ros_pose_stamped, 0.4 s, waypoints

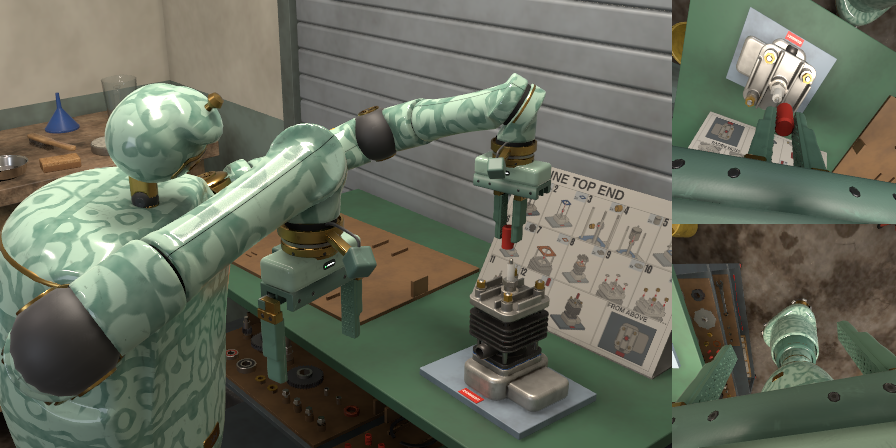R 400 -232 345, 0 0 -100, -44 -90 0, 110. L 574 276 286, -1 -1 -100, -90 44 0, 18. Base. Camera 647 -1036 833, -24 89 -38, 97 25 -3
right_pose: {position: {x: 0.4003, y: -0.2319, z: 0.3451}, orientation: {x: 0.974, y: -0.226, z: 0.000, w: 0.001}}
right_gripper: {position: 0.1100}
left_pose: {position: {x: 0.5743, y: 0.2756, z: 0.2855}, orientation: {x: 0.528, y: -0.849, z: 0.002, w: 0.005}}
left_gripper: {position: 0.0182}
base: {forward: 0.0000, left: 0.0000, turn_left: 0.000}

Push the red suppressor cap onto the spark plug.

right_pose: {position: {x: 0.3997, y: -0.2311, z: 0.3455}, orientation: {x: 0.974, y: -0.226, z: 0.000, w: 0.001}}
left_pose: {position: {x: 0.5805, y: 0.2678, z: 0.2817}, orientation: {x: 0.520, y: -0.854, z: 0.002, w: 0.000}}
left_gripper: {position: 0.0128}
base: {forward: 0.0000, left: -0.0001, turn_left: 0.000}
